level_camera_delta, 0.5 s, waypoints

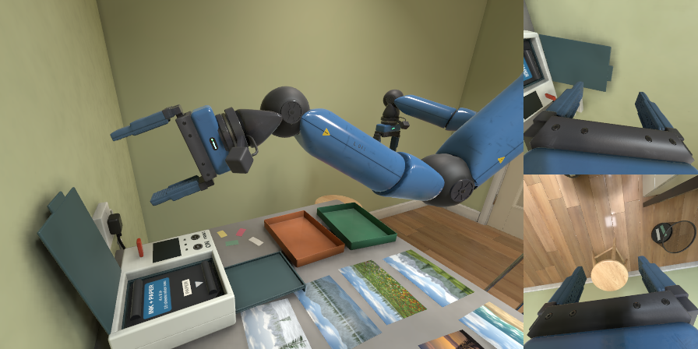R 537 292 1027, 0 100 0, -92 0 -39, 94. L -173 111 327, -93 31 -21, -30 -95 -7, 94. Camera 1176, 0 36 93, 100 1 0

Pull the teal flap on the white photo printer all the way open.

done
